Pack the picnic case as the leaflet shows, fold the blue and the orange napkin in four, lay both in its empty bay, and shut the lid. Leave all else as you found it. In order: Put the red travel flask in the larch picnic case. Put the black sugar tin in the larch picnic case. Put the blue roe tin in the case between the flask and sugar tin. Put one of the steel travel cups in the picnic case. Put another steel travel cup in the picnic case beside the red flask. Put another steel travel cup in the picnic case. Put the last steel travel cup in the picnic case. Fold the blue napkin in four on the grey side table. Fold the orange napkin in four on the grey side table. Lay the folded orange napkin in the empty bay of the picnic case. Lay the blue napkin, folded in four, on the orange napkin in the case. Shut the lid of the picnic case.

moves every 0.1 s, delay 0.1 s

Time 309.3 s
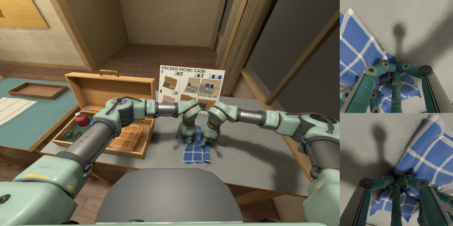C546 R551645332497600501401497515007t500486644i509505643m492505643e613575299 L524646337502600499405502530005t500512644i508496643m491495644e455575321 E500546

R498471498t500505498e502482503 L498471498500498499500m505503497
R497462497 L497462497500496499500t500496499
R496454496 L496453497500493499500
R495448497i496497498 L495447496500492500500t500495498m506504497
R494445496 L494444496500491500500i495503497e494470504
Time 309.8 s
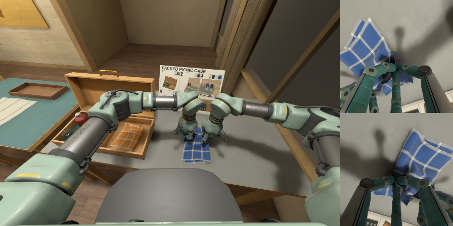C546 R550631332497600501401497515007t500487644i509505643m492505643e614566300 L523631336503600500403503524005t500512644i508495643m491494644e452566323 E500546

R493443495 L493442495500492500500
R490441493t500504499 L491441493500493500500
R488440492 L489440492
R486443492 L488443491t500495498
R487448492t500505498i495497498m505497498 L488449491500499500500
